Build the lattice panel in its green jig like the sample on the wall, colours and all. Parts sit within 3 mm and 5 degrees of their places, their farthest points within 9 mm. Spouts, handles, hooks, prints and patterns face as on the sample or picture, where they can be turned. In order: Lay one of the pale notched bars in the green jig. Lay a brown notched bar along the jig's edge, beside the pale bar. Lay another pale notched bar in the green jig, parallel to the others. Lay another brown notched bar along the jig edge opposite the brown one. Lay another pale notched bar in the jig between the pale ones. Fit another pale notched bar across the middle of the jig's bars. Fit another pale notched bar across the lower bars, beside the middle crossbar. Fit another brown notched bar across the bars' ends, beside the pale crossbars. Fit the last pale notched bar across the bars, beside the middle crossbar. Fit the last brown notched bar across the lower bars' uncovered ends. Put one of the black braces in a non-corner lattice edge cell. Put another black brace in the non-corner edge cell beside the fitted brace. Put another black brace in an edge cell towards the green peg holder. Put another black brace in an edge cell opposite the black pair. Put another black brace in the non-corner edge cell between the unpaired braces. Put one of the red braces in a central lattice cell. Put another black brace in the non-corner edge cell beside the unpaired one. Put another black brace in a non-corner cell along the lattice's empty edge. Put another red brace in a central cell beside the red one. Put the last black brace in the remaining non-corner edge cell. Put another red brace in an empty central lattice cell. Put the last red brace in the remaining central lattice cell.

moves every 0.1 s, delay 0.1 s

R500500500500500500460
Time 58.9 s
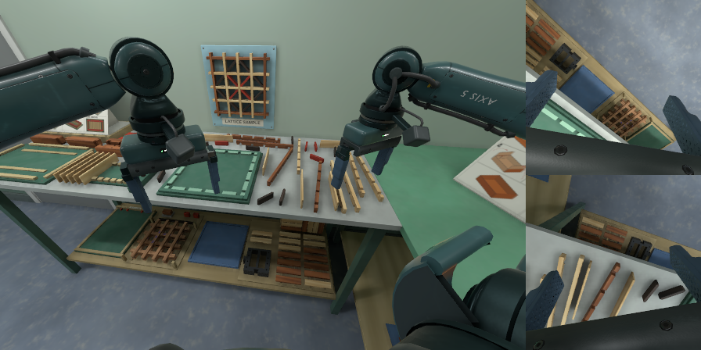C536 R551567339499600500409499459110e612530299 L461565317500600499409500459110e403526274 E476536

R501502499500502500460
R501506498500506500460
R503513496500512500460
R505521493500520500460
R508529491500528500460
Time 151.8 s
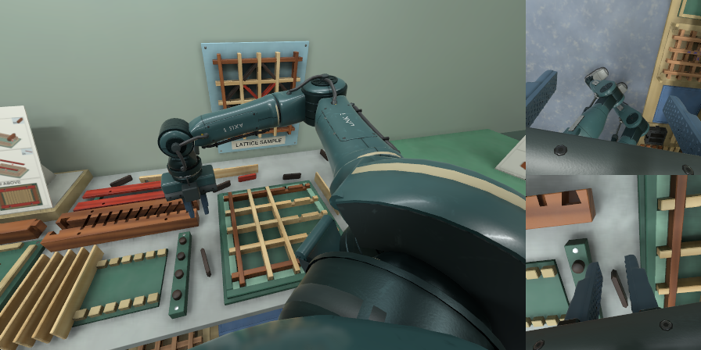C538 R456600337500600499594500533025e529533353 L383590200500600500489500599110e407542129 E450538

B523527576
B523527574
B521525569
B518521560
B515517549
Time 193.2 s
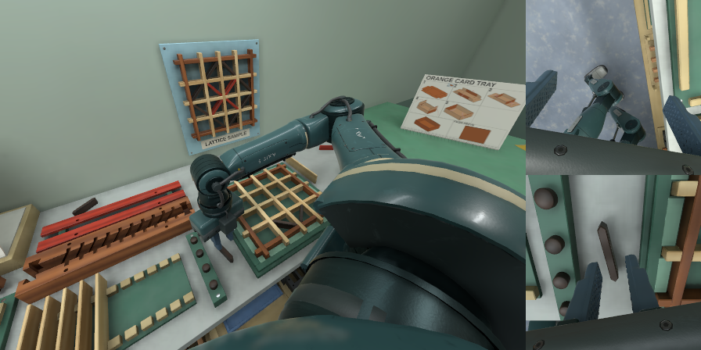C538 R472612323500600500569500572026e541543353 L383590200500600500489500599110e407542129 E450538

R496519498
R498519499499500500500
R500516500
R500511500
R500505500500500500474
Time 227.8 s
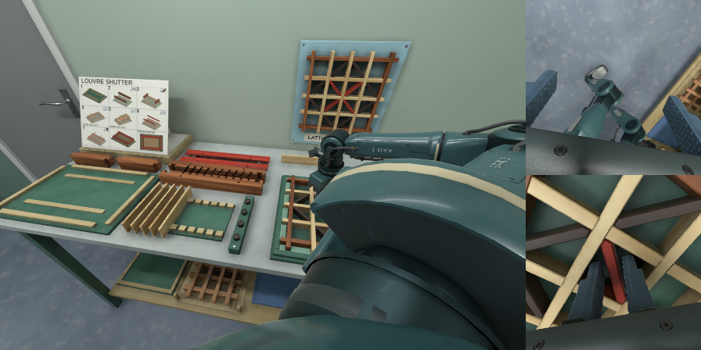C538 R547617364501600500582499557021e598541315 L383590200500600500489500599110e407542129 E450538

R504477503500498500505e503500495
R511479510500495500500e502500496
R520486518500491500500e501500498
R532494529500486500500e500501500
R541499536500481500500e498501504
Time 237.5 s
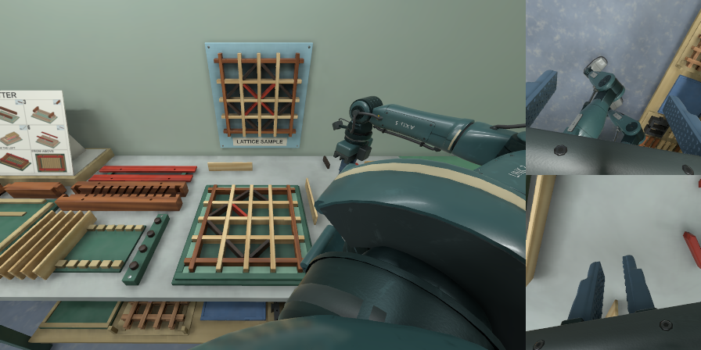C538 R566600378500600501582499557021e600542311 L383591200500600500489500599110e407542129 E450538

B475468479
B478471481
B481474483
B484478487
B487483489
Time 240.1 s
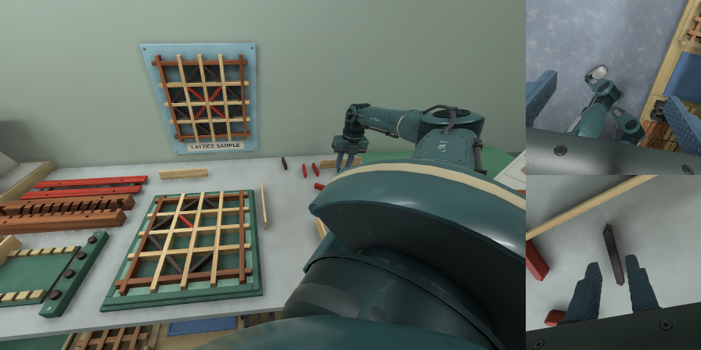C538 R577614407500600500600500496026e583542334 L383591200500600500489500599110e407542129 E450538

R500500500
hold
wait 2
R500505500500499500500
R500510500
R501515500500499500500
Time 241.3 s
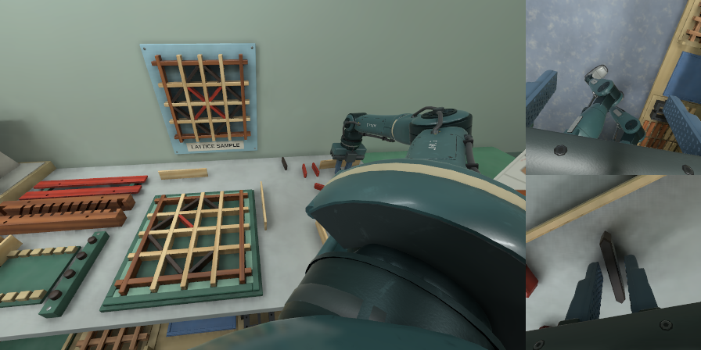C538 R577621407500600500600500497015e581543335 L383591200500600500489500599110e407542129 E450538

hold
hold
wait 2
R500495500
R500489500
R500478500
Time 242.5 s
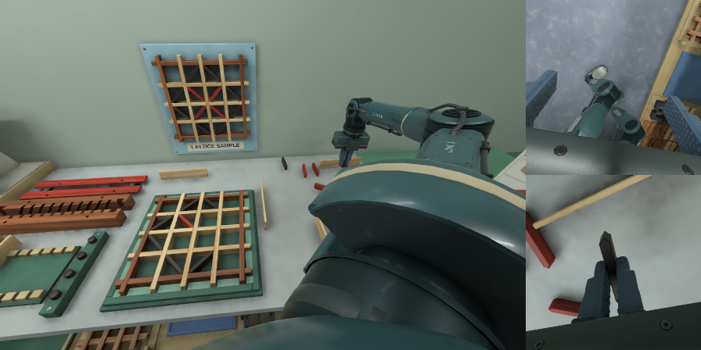C538 R575608406500600501600500499009e585542332 L383590200500600500489500599110e407542129 E450538

R453498471500488500500
R446500467499486500500
R441500465499485500500
R440500464499485501500
R441500464499485501500e495503506 Le500499500
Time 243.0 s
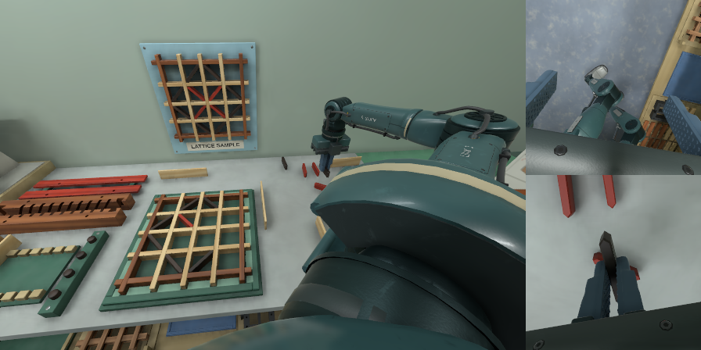C538 R551605392501600501598499520009e589541327 L383590200500600500489500599110e407542129 E450538

R441500465499485501500
R440500466500485501500
R440500465500485500500
R441499465500485500500
R442500465499485500500
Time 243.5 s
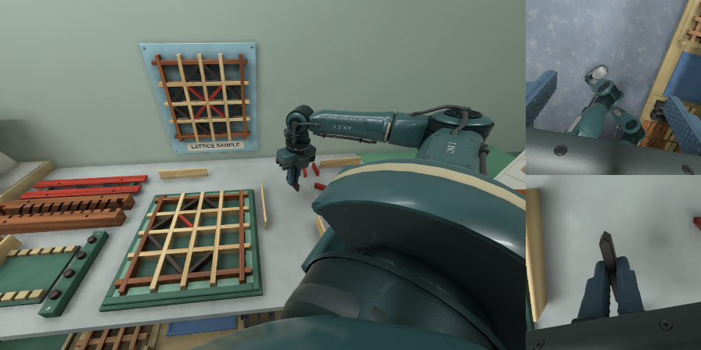C538 R517605372501600501588499548009e580542336 L383590200500600500489500599110e407542129 E450538

R442500465499485501500
R443500466499485501500e460498525 Le500499500
R444499467500485500500
R448500470500486500500
R458504475500489500500
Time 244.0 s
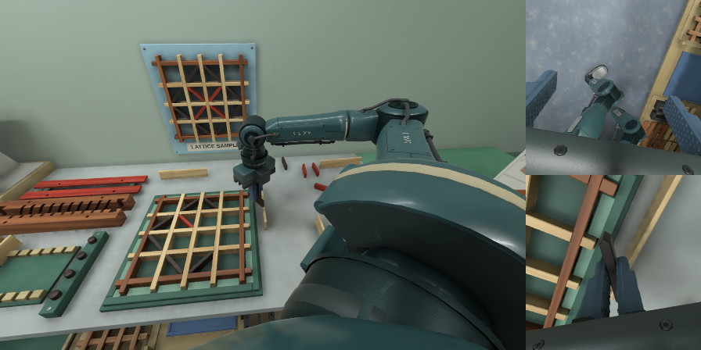C538 R490606356500600500573500568009e564542347 L383591200500600500489500599110e407542129 E450538

R469506482500492501500
R482508489
R492509495500498501500
R498506499
hold
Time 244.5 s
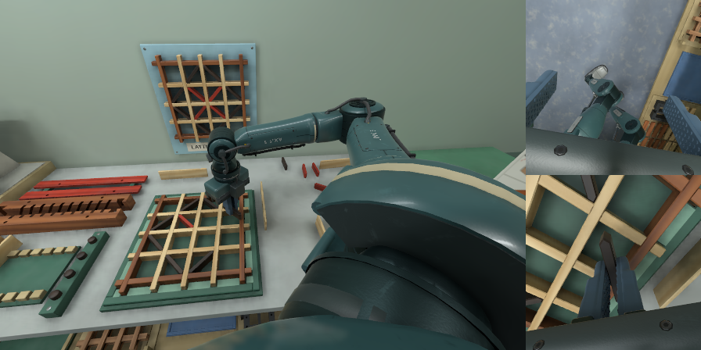C538 R475609347500600500564500577009e550544352 L383591200500600500489500599110e407542129 E450538

hold
R498502500
R497505500
R497509500
R497511500
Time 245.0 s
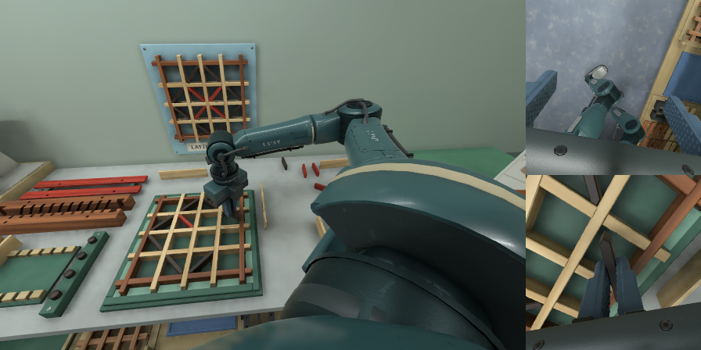C538 R474612347499600500564500577009e549545352 L383591200500600500489500599110e407542129 E450538

R498513500
R499514500
R500516500e496500501
R501517500e496500501
R500514500e497503500 Le500499500
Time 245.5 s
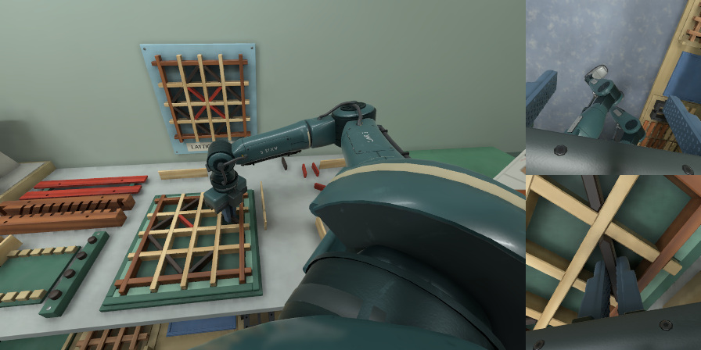C538 R473617347499600500564500577009e547545352 L383590200500600500489500599110e407542129 E450538

R500509500
R500507500
hold
hold
hold
R501504500500500500512
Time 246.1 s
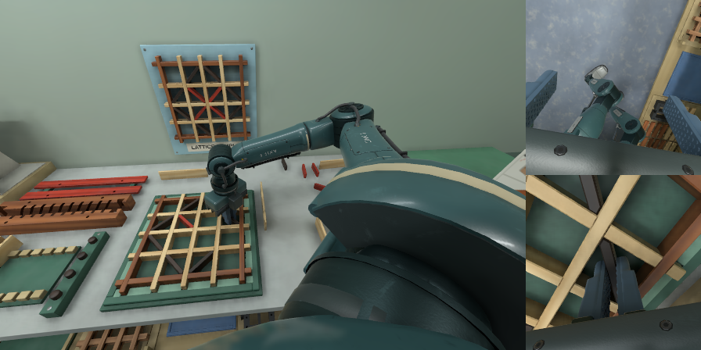C538 R473619348499600501564500577009e546546353 L383591200500600500489500599110e407542129 E450538

R500501500
R500500501
R500496500
R500493500
R500488500
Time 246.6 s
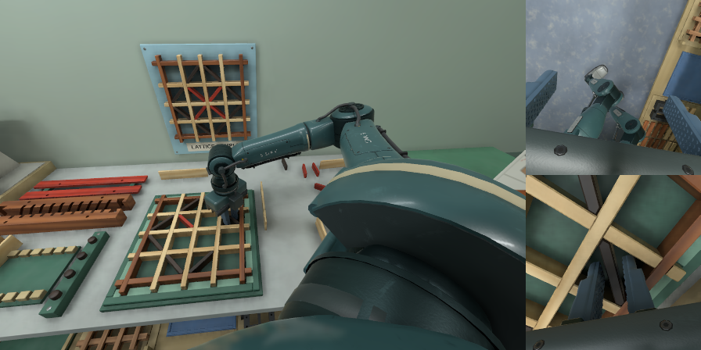C538 R474619347500600501564500577021e547546352 L383591200500600500489500599110e407542129 E450538

R502481502
R505475505500502500505
R513479512500505500500
R522487522500509500500
R533495533500513500500
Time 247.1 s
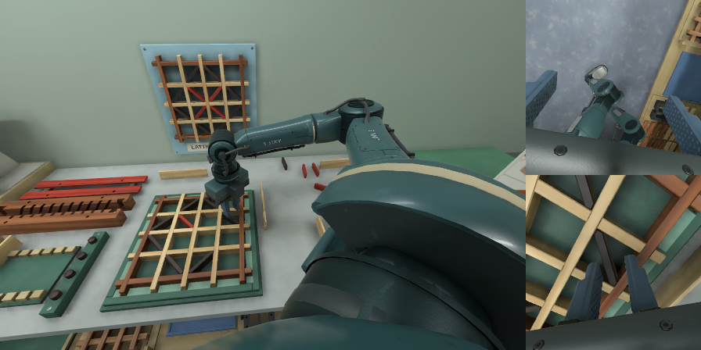C538 R476610350499600501566500575026e551543351 L383591200500600500489500599110e407542129 E450538

R542499542500516500500
R547501547500519500500
R549500549500520500500
R549500549500519500500
R549500549500519499500
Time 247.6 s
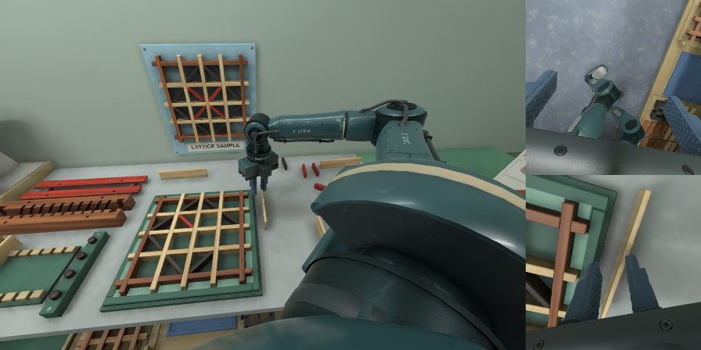C538 R500608373499600501587500549026e570543343 L383591200500600500489500599110e407542129 E450538

R550501549500520499500
R550501549500520500500
R550500550500519500500
R548500549500519499500
R543501544500517499500
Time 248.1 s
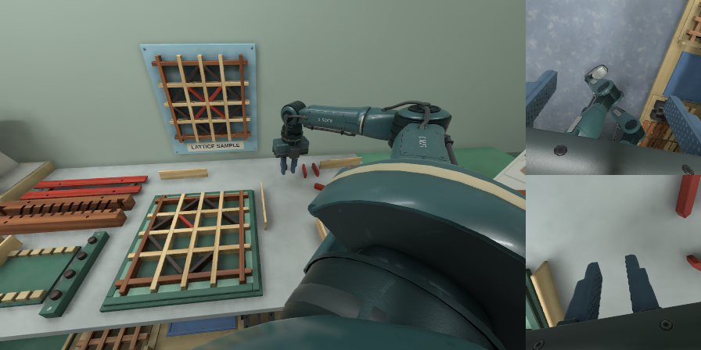C538 R526608399499600500599501516026e573543341 L383591200500600500489500599110e407542129 E450538

R536502537501514500500
R525508526501510500500
R514514516501506499500
R505516507
R501513502
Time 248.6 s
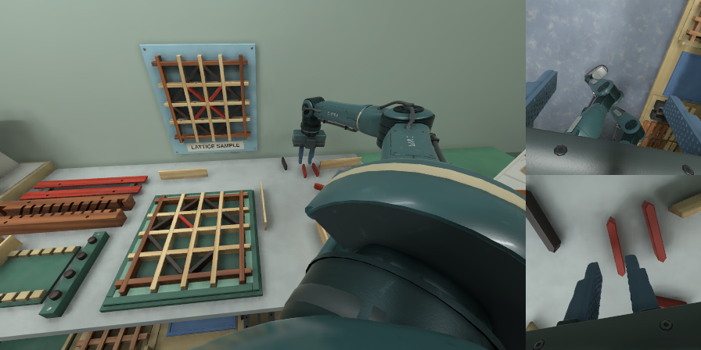C538 R541612412500600500600500497026e569544344 L383591200500600500489500599110e407542129 E450538

R500507500500500500500
hold
hold
hold
R500505500
R500510499
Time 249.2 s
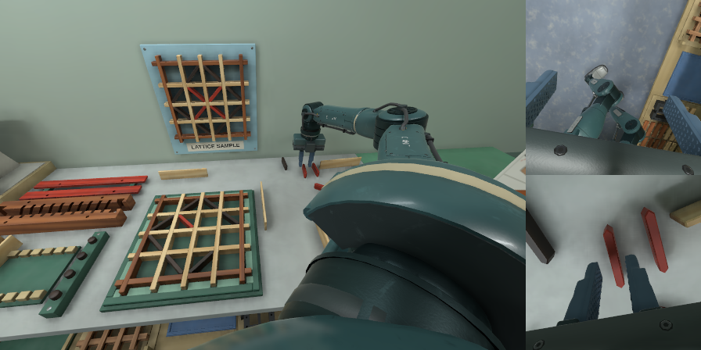C538 R541615413500600500600500497026e568545344 L383591200500600500489500599110e407542129 E450538

R500515499
R500516499
R500512500
R500507500500500501474
hold
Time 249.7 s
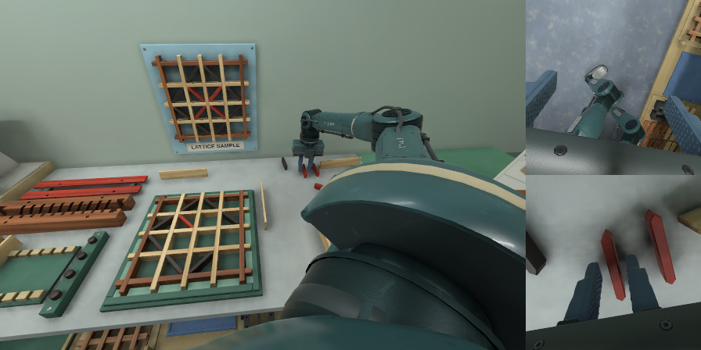C538 R541621413500600500600500497026e567546345 L383591200500600500489500599110e407542129 E450538

hold
hold
hold
hold
R500499500
R500495500
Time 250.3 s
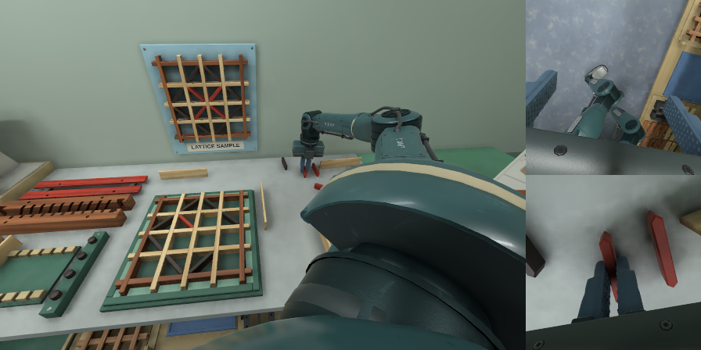C538 R541622413499600500600501497009e567546345 L383591200500600500489500599110e407542129 E450538

R500488500
R500478500
R499470499
R495469496500496499500
R489475491500490499500
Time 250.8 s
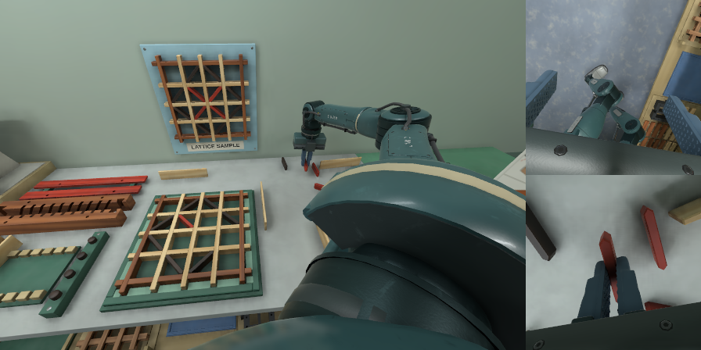C538 R541612413499600500600501497009e569545344 L383591200500600500489500599110e407542129 E450538

R478485481500480500500
R467493472500471500500
R455498463500462500500
R449500458499457500500
R446501456499454500500
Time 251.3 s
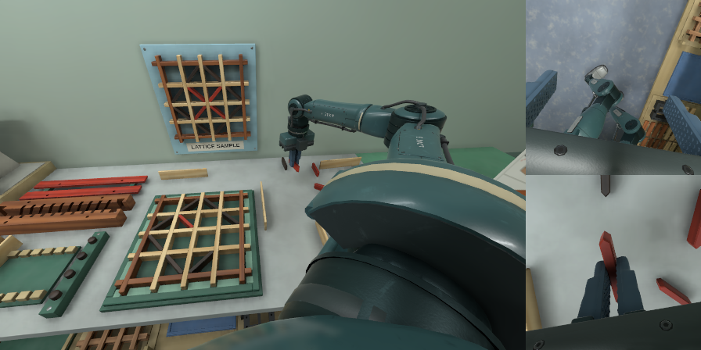C538 R525606400500600501590499544009e573543342 L383591200500600500489500599110e407542129 E450538

R446501456499453501500
R446500456499453501500
R446500456499454500500e480501512
R447500456500454500500e473499514
R447499456500454500500e468501514
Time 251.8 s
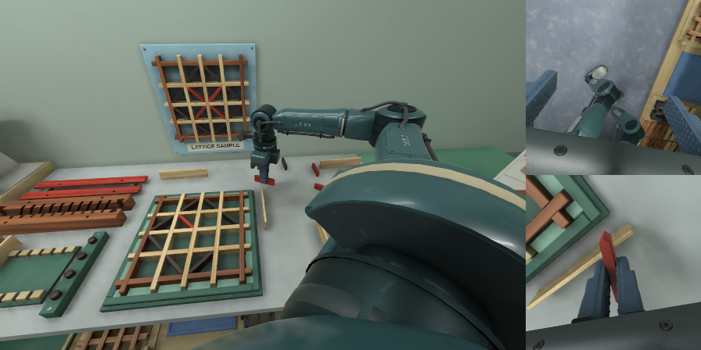C538 R497607377500600500528500596009e566544345 L383591200500600500489500599110e407542129 E450538

R447500456499454500500
R447500457499454500500
R448500458499455501500
R451500461500458501500
R460502468500466500500
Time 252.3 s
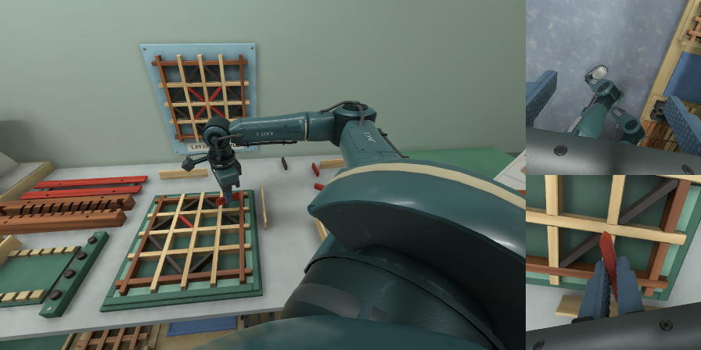C538 R469607355500600499448501586009e547546352 L383591200500600500489500599110e407542129 E450538

R471505476500475500500
R483509486500485500500
R492510494500493501500
R498507499
hold
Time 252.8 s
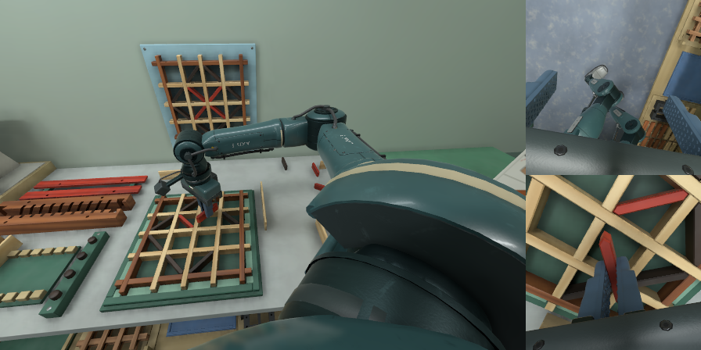C538 R458610346500600499423500564009e533548354 L383591200500600500489500599110e407542129 E450538

R500500500500500500500
hold
hold
R499502500
R499504500e497499500
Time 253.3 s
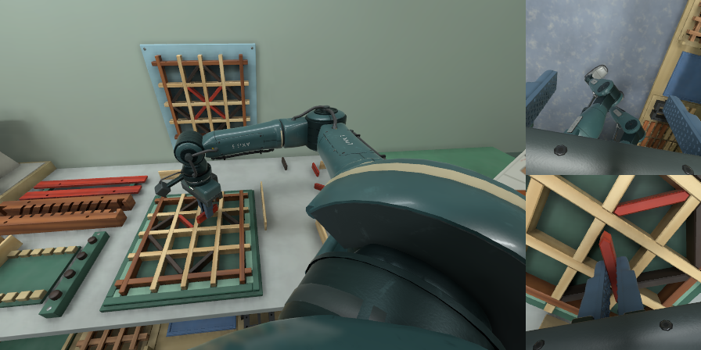C538 R458610346500600499423500564009e533548354 L383591200500600500489500599110e407542129 E450538

R498508500e497500500
R498510500e497501500
R499513499
R499514500
R500516500
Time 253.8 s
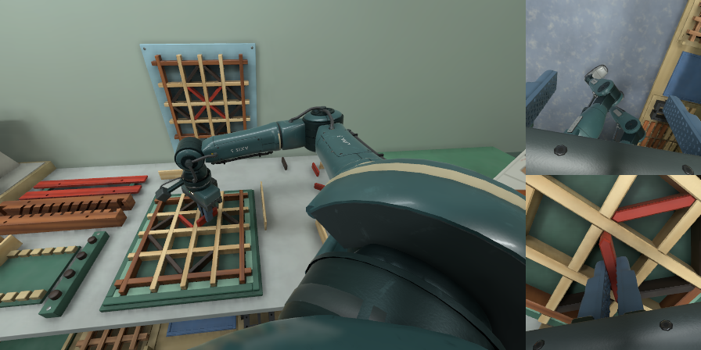C538 R457615345500600499423500564009e531549354 L383591200500600500489500599110e407542129 E450538

R500517500
R500515500
R500511500
hold
hold
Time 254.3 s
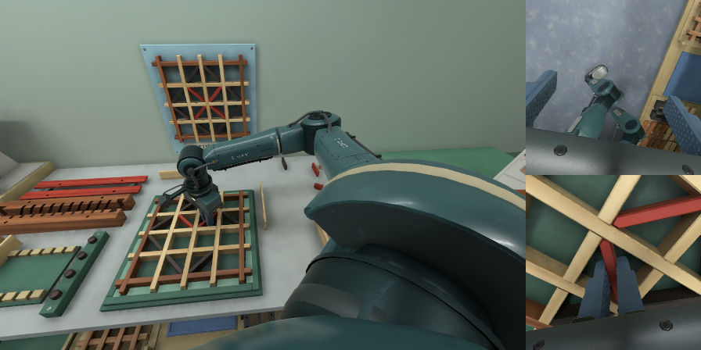C538 R457619346500600500423500564009e531551354 L383591200500600500489500599110e407542129 E450538

R500504500500500500512
R499501500
R499500500
R500497500
R501493499
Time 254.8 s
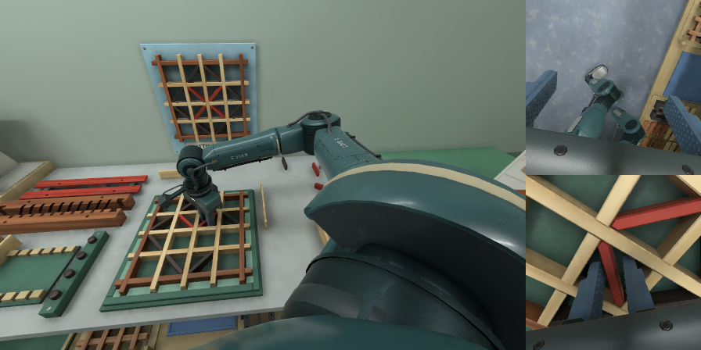C538 R457619345500600499423500564021e531551353 L383591200500600500489500599110e407542129 E450538

R501488500
R501479502500502500500
R504475506500505500505
R513479515501513500500
R522488527502522501500
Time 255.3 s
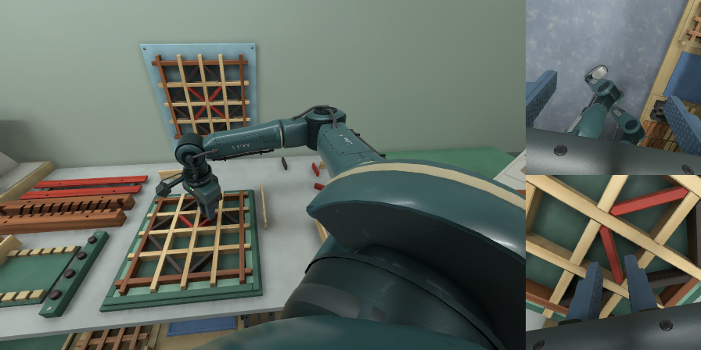C538 R458611347499600500427500568026e533548354 L383591200500600500489500599110e407542129 E450538

R533495539503534501500
R540499549504542502500
R544500554505546503500
R546501556505547504500
R546500556504548504500
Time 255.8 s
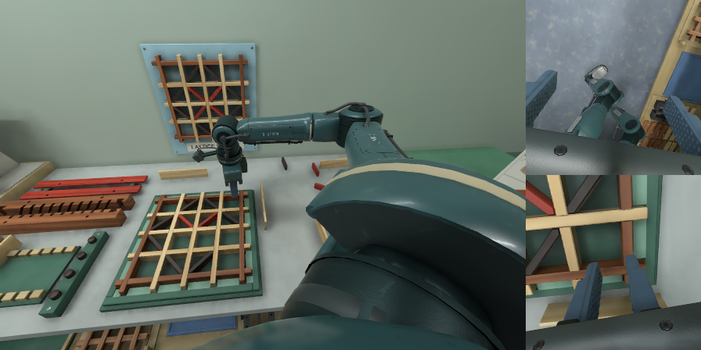C538 R477608370498600507485493599026e550546351 L383591200500600500489500599110e407542129 E450538

R546500556504548505500e527493491
R545500556505548506500
R545500556505547507500
R546501556504547508500
R545500556504546509500
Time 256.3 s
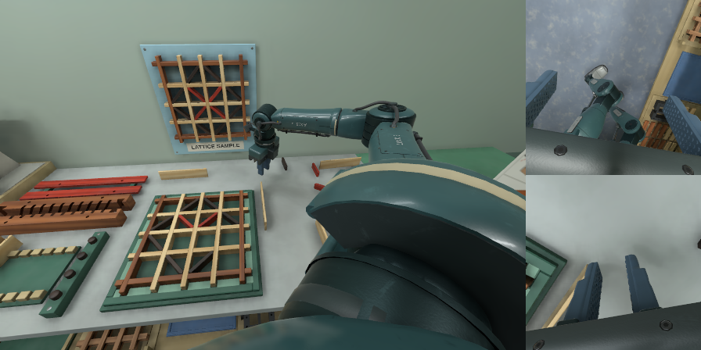C538 R502609399498599516566489574026e563545347 L383591200500600500489500599110e407542129 E450538

R542500551504543509500
R536501544504537508500
R525506533503527506500
R515512521502517504500
R506514510
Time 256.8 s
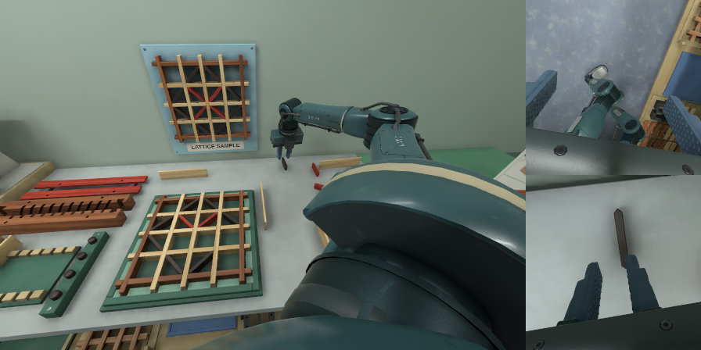C538 R521611422497597523599499516026e563546347 L383591200500600500489500599110e407542129 E450538

R502513503501502500500
R499508500
hold
hold
hold
R501505501
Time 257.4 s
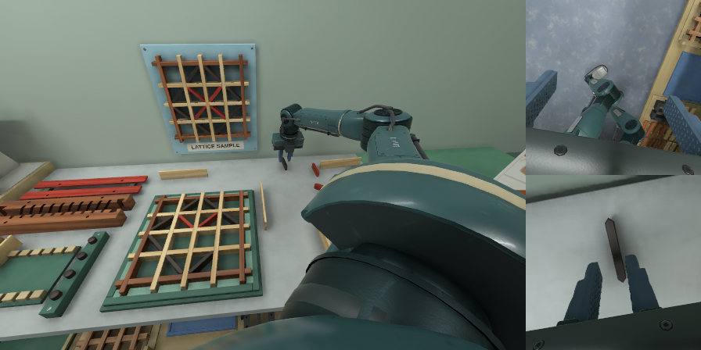C538 R521615423498597524599499514026e563547347 L383591200500600500489500599110e407542129 E450538

R502510503
R502515504
R501515505
R501512504
R501506502500500500474
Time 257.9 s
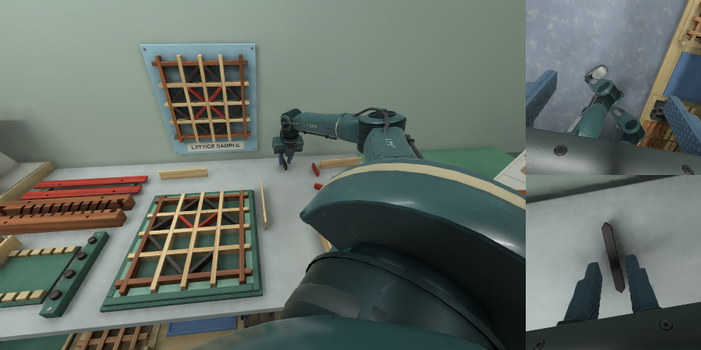C538 R522620424498597524599499515026e560548348 L383591200500600500489500599110e407542129 E450538

R500502500
hold
R500500500
hold
hold
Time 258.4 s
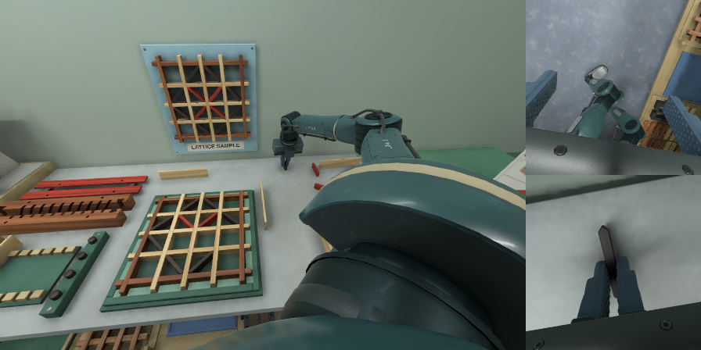C538 R522622424498597524599499515009e560549348 L383591200500600500489500599110e407542129 E450538

R500499500
R500495500
R500489500
R500479500
R500471500
R498470495499497499500
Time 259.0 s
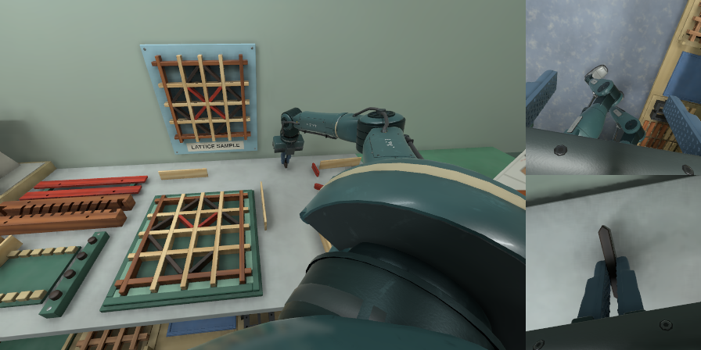C538 R522617424498597524599499515009e561548348 L383591200500600500489500599110e407542129 E450538

R495474489499492498500
R489484477498483497500
R483493464496475496500
R476498451494466496500
R472500443493460496500
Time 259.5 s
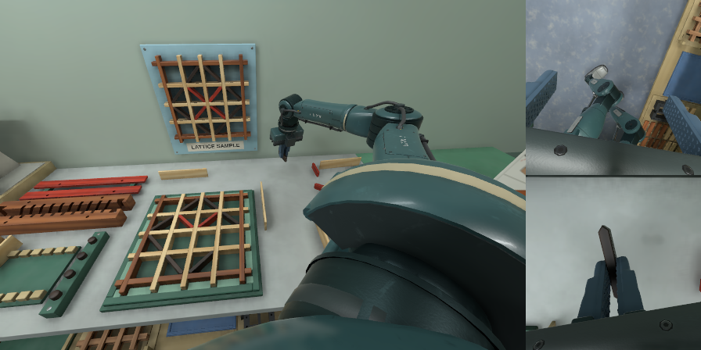C538 R518606416496598521593496536009e566545345 L383591200500600500489500599110e407542129 E450538

R470501438494457497500
R470501437494456498500
R470501436494455499500
R470501437494455500500
R469501437495455501500
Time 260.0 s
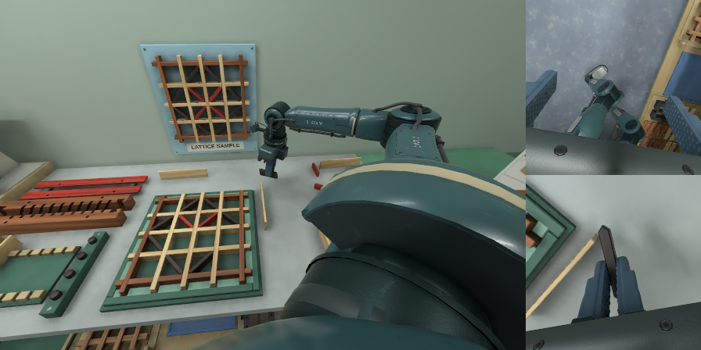C538 R501606382491599505536499593009e571544343 L383591200500600500489500599110e407542129 E450538

R469500436495455503500
R470500436496456504500e490499506 Le500501500
R470500438496456506500
R471500441497458507500
R473501445497461507500
